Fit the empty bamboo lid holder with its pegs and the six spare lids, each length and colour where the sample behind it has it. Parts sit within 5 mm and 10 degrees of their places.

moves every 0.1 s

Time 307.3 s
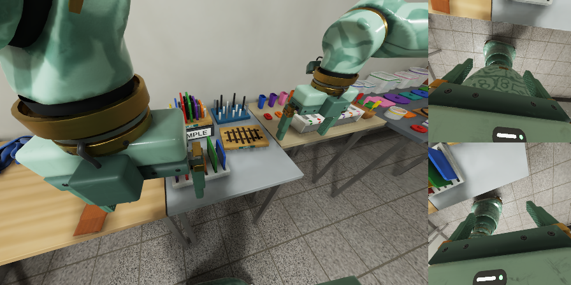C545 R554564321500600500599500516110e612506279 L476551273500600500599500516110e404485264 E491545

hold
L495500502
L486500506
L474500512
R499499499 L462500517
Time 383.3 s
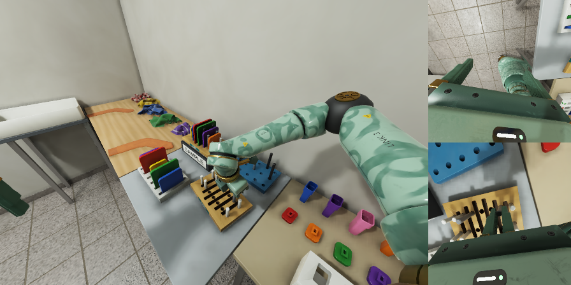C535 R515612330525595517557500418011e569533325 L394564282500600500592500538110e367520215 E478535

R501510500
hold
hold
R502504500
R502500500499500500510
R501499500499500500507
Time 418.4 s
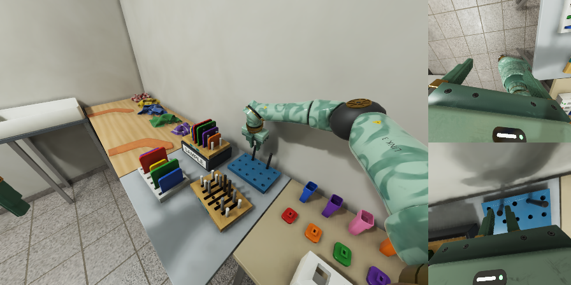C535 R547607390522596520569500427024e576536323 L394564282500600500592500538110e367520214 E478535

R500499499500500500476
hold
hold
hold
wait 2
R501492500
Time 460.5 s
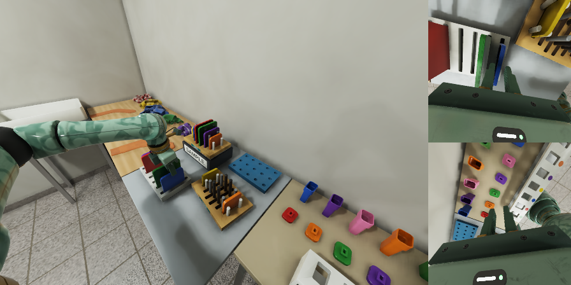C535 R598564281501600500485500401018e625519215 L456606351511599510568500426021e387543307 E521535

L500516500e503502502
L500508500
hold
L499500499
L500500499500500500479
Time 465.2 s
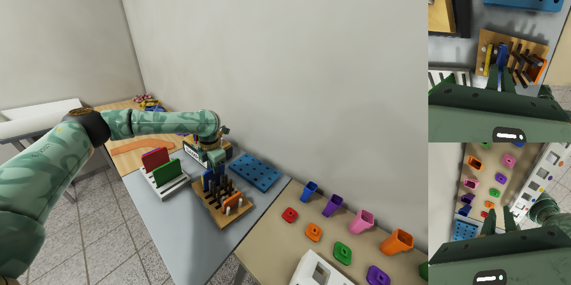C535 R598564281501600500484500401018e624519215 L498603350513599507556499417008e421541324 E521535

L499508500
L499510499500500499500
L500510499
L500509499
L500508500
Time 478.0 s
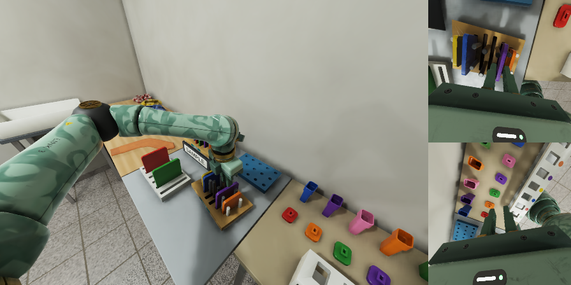C535 R598564281501600500484500401018e624519215 L508598333514599506557497418016e428537325 E521535

L466478519500498500500
L457487524500498500500
L453494526500498501505
L453498526500497501500
L453499526
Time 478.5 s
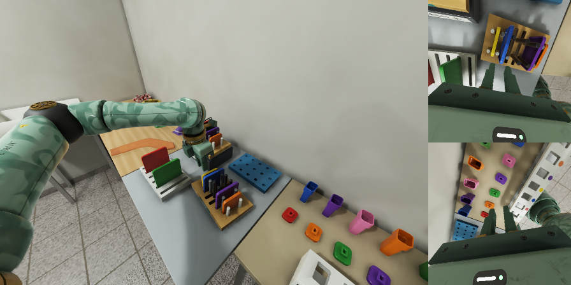C535 R598564281500600500484500401018e624519215 L485593346513599507561498421021e410536320 E521535

L453500526501498501500
L452500527501497501500
L453500526
L453500526500498500500
L453500526500498500500
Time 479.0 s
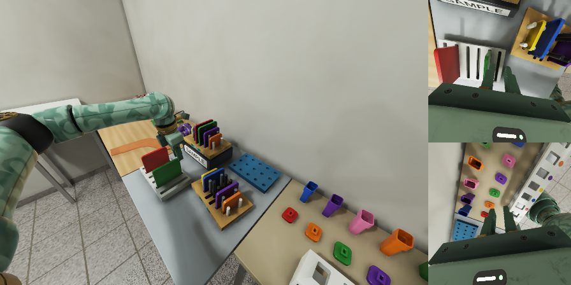C535 R598564281501600500484500401018e624519215 L463593359513599508563498423021e395539313 E521535

L453500526501497501500
L453500526
L454501526501498501500
L456503525500498500500
L461504522500498500500
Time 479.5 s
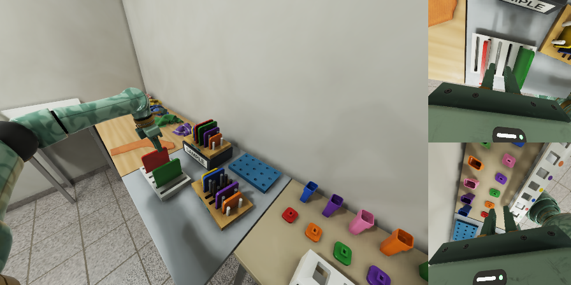C535 R598564281501600500484500401018e625519215 L436594375512599509566499425021e389541309 E521535

L471507516501498501500
L483509510501498501500
L492506504
hold
hold
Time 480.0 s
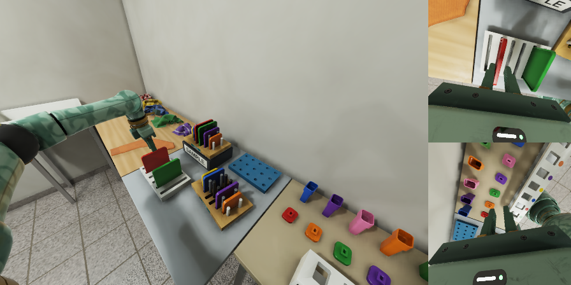C535 R598564281501600500484500401018e625519215 L430597379511599510568500427021e389543309 E521535

hold
L502507500e500498499
L502514501
L502517500
L501516499
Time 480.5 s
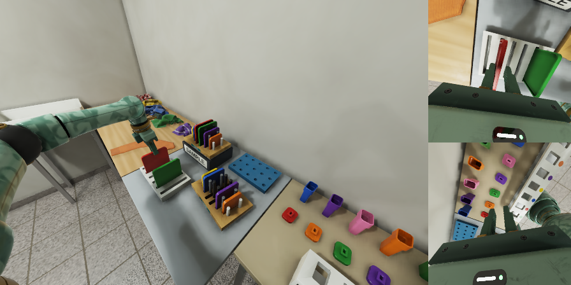C535 R598564281501600500484500401018e624519215 L430602379511599510568500427021e390543309 E521535

L500509500
hold
hold
L500499499500500500479
hold
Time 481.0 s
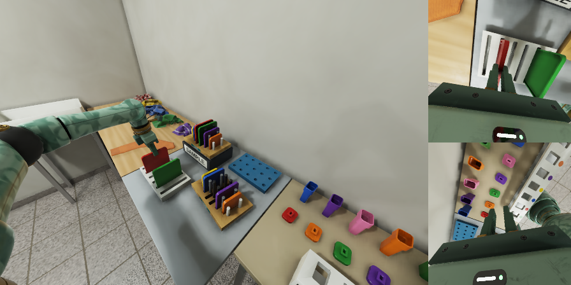C535 R598564281501600500484500401018e624519215 L430604379511599510568500427008e390544309 E521535

hold
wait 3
L500492500
L500483500
L500477499
L501473498
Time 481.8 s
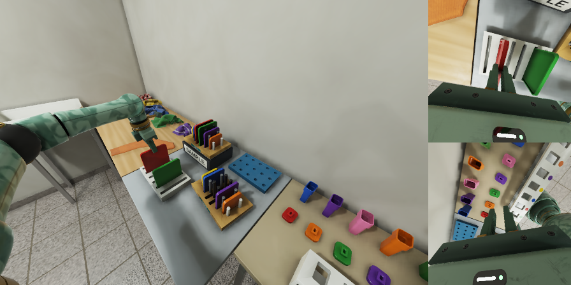C535 R598564281501600500484500401018e624519215 L430600379511599510568500427008e390542309 E521535

L505465497500502500500
L510457496500503500500
L519456491500503500500
L528459486500503500500
L537467482500503500500
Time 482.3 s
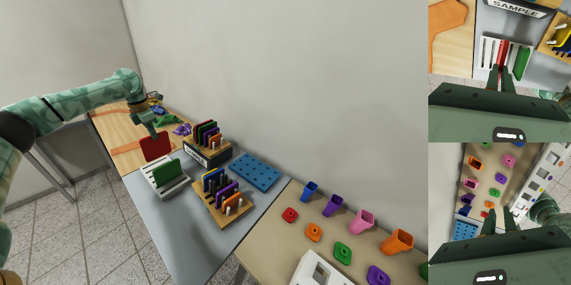C535 R598564281501600500484500401018e625519215 L438578375511599510565500424008e391535310 E521535

L543476479499503500500
L547485477499503500500
L548491477e515489508
L548495476500502500500e518488509
L549497476500503499500
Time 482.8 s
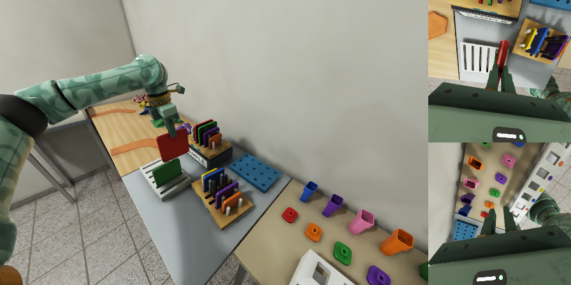C535 R598564281501600500484500401018e624519215 L462570363511599509562500421008e399529314 E521535

L549499476
L549500476
L549500476500502500500
L548501476
L546503477500502500500
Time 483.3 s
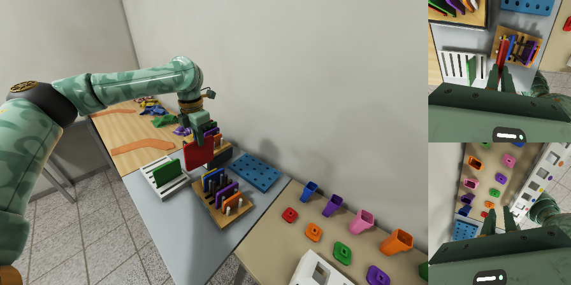C535 R598564281501600500484500401018e624519215 L488571350511599508559500419008e413525320 E521535

L542505479500502499500
L530507485500503499500
L518507491
L508504495
hold
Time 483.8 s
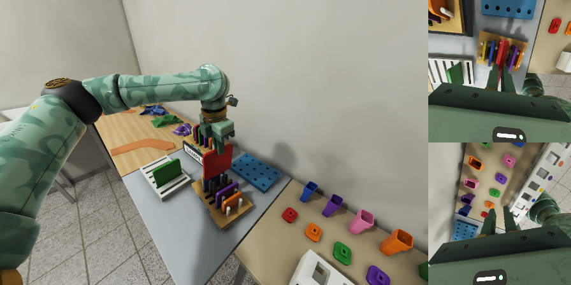C535 R598564281501600500485500401018e624519215 L502574343512599508556500417008e424525323 E521535

L500500499500501500500
hold
hold
L500505501499500500500
L500513501498500500500
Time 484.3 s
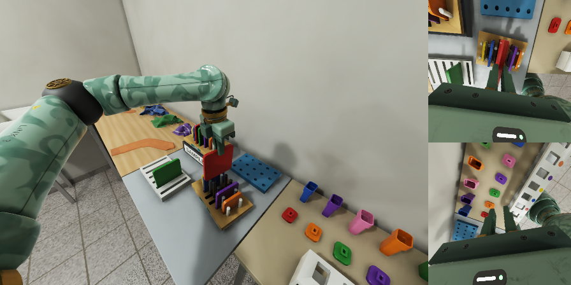C535 R598564281501600500484500401018e624519215 L502575343512599507555499417008e424526323 E521535

L500525501
L500533500
L500537499
L500536499
L499530500
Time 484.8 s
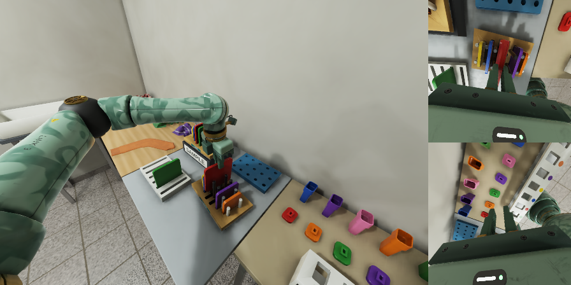C535 R598564281501600500484500401018e625519215 L503590344512599506555498417008e424535324 E521535

L499521500
L500511499
hold
hold
hold
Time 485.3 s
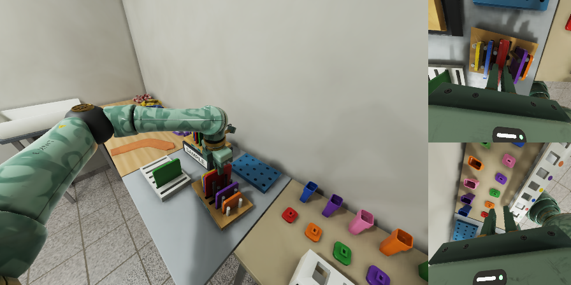C535 R598564281501600500484500401018e624519215 L503598344512599506555498417008e424539325 E521535

L499503499500499499500
L499507499501499499500
L500509499
L500509499
L500509500
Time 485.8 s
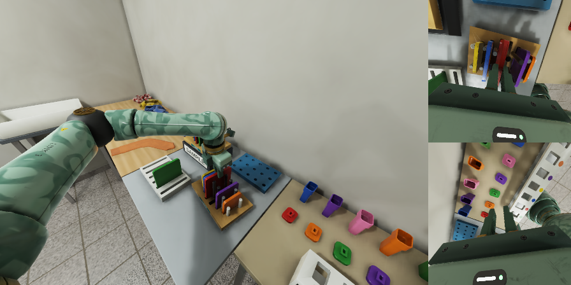C535 R598564281501600500484500401018e624519215 L503602343513599507556498417008e424541325 E521535

L500508500
L500505499
hold
hold
L499500500
L499499500500500500510
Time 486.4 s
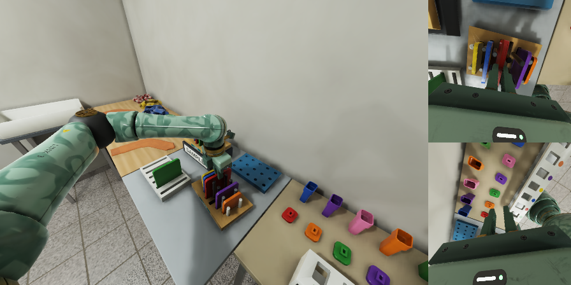C535 R598564281501600500484500401018e624519215 L503604344513599507556498417008e424542325 E521535

L500499500500500500508
hold
L500499499
hold
hold
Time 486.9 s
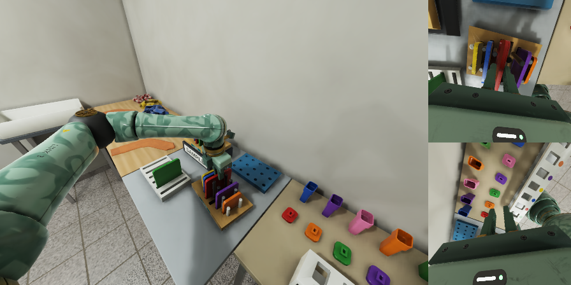C535 R598564281501600500484500401018e624519215 L503604344513599507556498417016e424542325 E521535

hold
hold
hold
hold
hold
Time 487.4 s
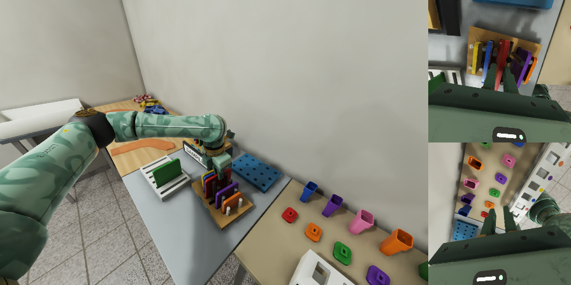C535 R598564281501600500484500401018e625519215 L503604344513599507556498417016e424542325 E521535

L500492500
L499483500
L497475500500499500500
L493473501500498500500
L479476505500497500500
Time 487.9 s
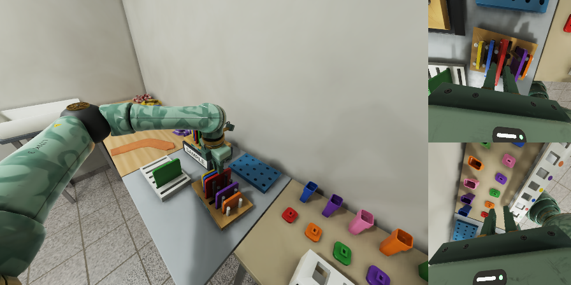C535 R598564281501600500484500401018e624519215 L501595344513599507557498418016e422537324 E521535

L463482509500497501500
L453490511500497501500
L449497512500497500505
L447500513500496500500
L447500513500496501500
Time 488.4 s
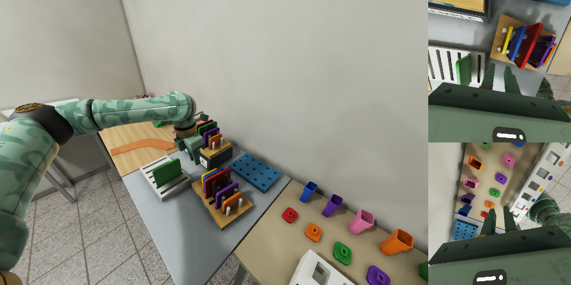C535 R598564281500600500484500401018e625519215 L478590350513599508562499422021e403536317 E521535

L447500513501497501500
L448501513501497501500
L452507512500496501500
L460513510500496500500
L475517506
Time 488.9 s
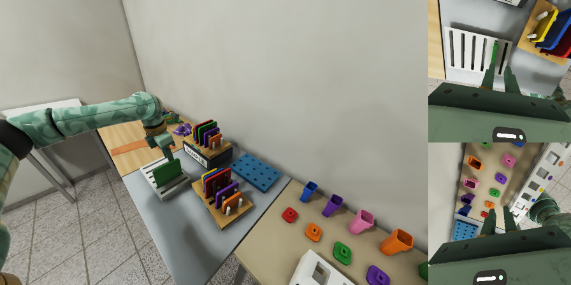C535 R598564281501600500484500401018e625519215 L454592357511599509566499425021e388540307 E521535

L488516502500498501500
L497510500
hold
hold
hold
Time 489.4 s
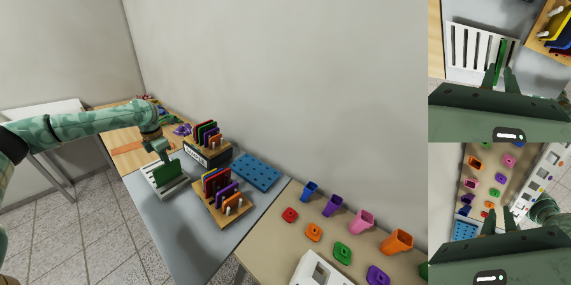C535 R598564281501600500484500401018e625519215 L449598358511599510568500427021e386542306 E521535

L500506499
L501513499
L500516499
L500514500e500501500
L500508500
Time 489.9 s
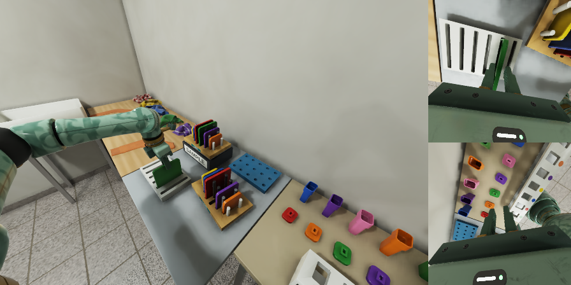C535 R598564281501600500484500401018e625519215 L449604358511599510568500427021e387543306 E521535

hold
L500500499
L500500499500500500479
hold
hold
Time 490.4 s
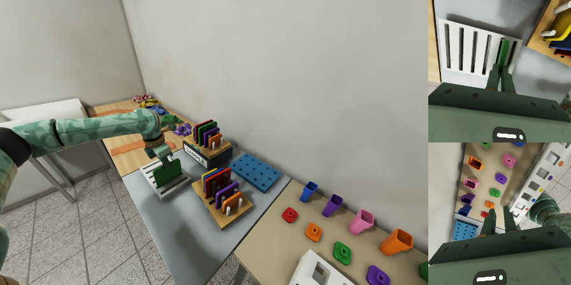C535 R598564281501600500484500401018e625519215 L450604358511599510568500427008e387543307 E521535

hold
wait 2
L499492500
L499484500
L500477499
L501473499
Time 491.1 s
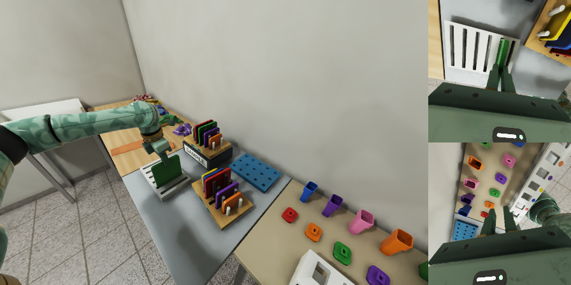C535 R598564281501600500484500401018e625519215 L450597358511599510568500427008e386541306 E521535

L503466499500502500500
L506458498500503500500
L513454495500503500500
L521454493500503500500
L531460489500503500500
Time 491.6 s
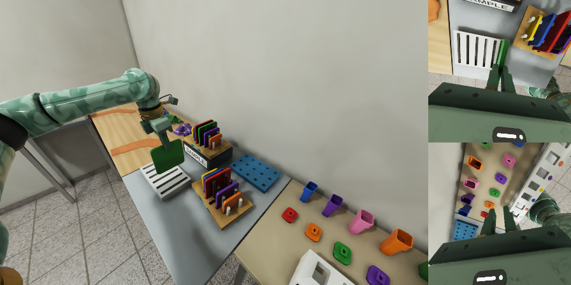C535 R598564281501600500484500401018e625519215 L455577356511599510565500424008e390534308 E521535

L539468487500503500500
L544478485500503500500
L547487483500503500500e530482515
L549494482500503500500
L550498482
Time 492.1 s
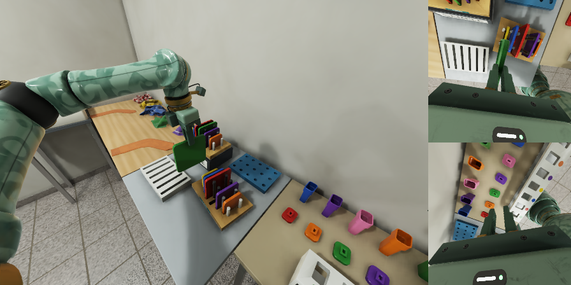C535 R598565282501600500484500401018e625519215 L481567347511599509561501420008e405525316 E521535

L550502482500502499500
L550504482500502499500
L546508483500503499500
L540511486500503500500
L527514490500503500500
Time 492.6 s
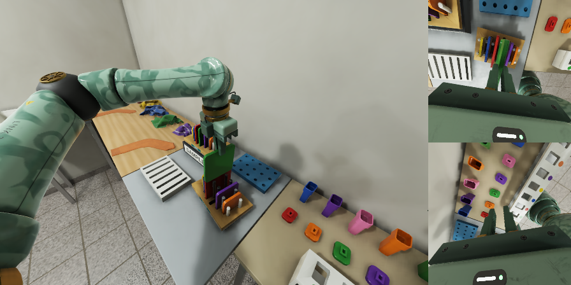C535 R598565282501600500484500401018e624519215 L504571338511599508557501418008e424522322 E521535

L514514495
L504509498500501499500
hold
hold
hold
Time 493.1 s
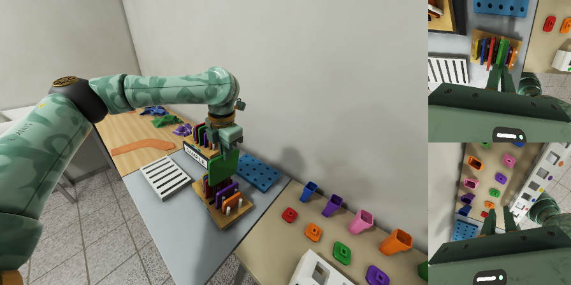C535 R598565282501600500484500401018e625519215 L506575337512599508556500417008e427524323 E521535

L499505501499500499500
L499513501498500499500
L499524501
L500532500499499500500
L500537500
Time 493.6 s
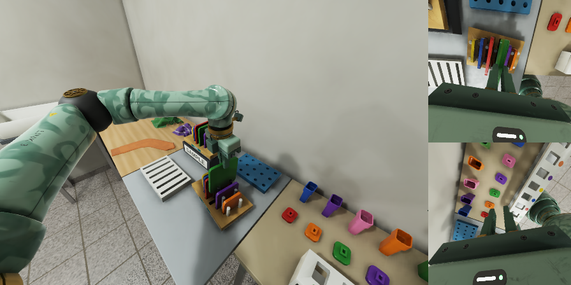C535 R598565282501600500484500401018e625519215 L506586338512599506556498417008e427530324 E521535

L500537500
L499531499
L499522499
L500511499
hold
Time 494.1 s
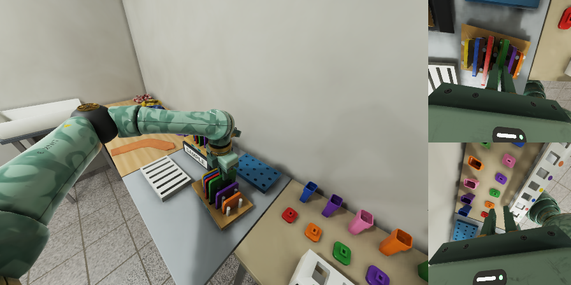C535 R598565282501600500484500401018e625519215 L507599338513599506556498417008e427539325 E521535

hold
hold
L499503500
L500507500501501500500
L500510499
L500510499
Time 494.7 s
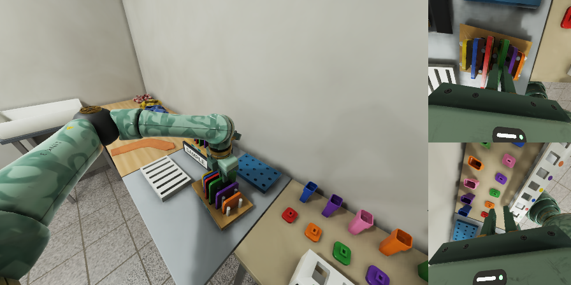C535 R598565282501600500484500401018e625519215 L507602338513599506556498417008e427540325 E521535

L500510499
L499508500
L499505500
hold
hold
L499507500
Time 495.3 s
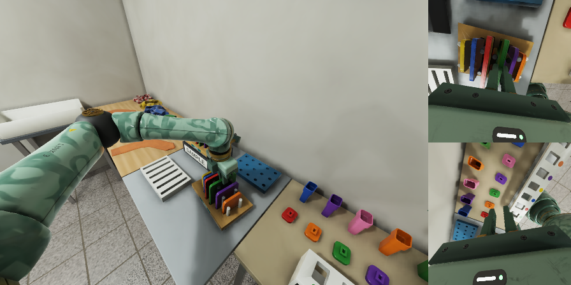C535 R598565282501600500484500401018e625519215 L507604338513599506556498417008e427542325 E521535

L499509500
hold
L499510500
hold
hold
L499504499
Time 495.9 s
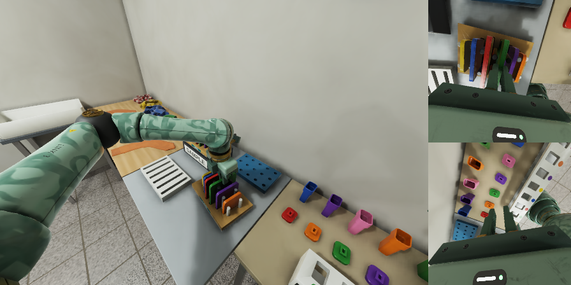C535 R598565282501600500484500401018e625519216 L507604338513599507555498417008e427543326 E521535

L499500499499500501510
L499499500499500501508
hold
L500498499
hold
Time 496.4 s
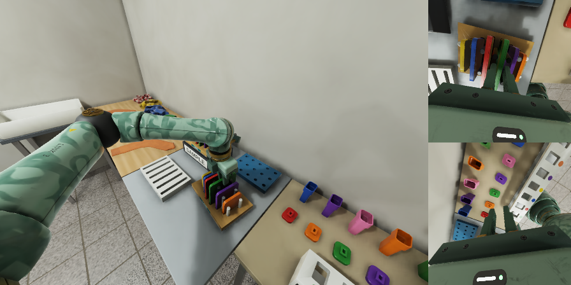C535 R598564282501600500484500401018e625519215 L507604338513599506556498417016e427542325 E521535

hold
hold
hold
hold
L500492500
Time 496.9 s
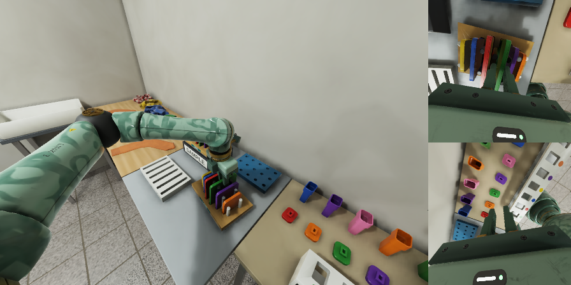C535 R598565282501600500484500401018e625519215 L507604338512599506556498417016e427542325 E521535

L500483500
L500474499
L500467499
L500458500
L500450500
